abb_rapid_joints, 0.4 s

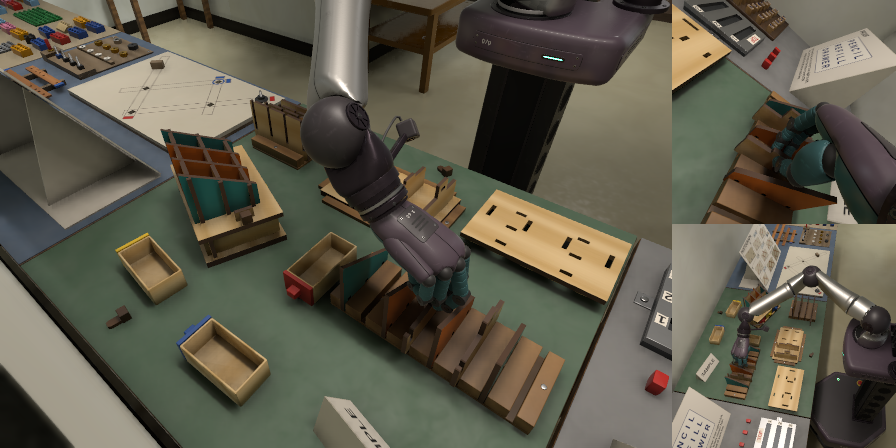R joints 35 88 70 73 -34 52 -78, 601 142 843, 0 15 -99, -1 99 15, 1, tips 15 40 124, 24 56 125, 6 56 125, -10 40 60, -21 39 54. Torso joints 711. Base. Camera 924 260 1277, -55 -47 -69, -64 77 -2
MoveAbsJ [34.7,87.9,70.4,72.8,-34.5,51.9,-77.7], vmax, fine, tool0;
g_MoveTo 1.4;
Set_thumb [14.6,40.0,123.9];
Set_index [23.9,56.3,125.0];
Set_middle [5.8,56.5,124.9];
Set_ring [-10.0,40.0,60.4];
Set_little [-21.2,39.2,54.4];
Set_torso [711.1];
Set_base [0.0,0.0,0.0];

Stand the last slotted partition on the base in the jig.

MoveAbsJ [34.8,87.4,70.6,73.0,-34.3,52.1,-77.5], vmax, fine, tool0;
g_MoveTo 0.0;
Set_thumb [15.6,53.0,119.9];
Set_index [22.7,50.1,123.1];
Set_middle [5.5,50.3,122.0];
Set_ring [-10.0,41.0,57.4];
Set_little [-21.2,40.2,52.4];
